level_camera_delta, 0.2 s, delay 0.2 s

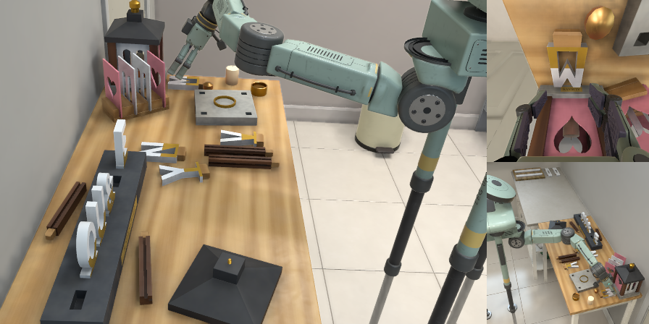R -149 627 1423, -51 86 -1, 2 0 -100, 72. Base. Camera 1489, 4 55 83, 100 -7 0

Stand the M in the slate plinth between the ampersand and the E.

R499507500
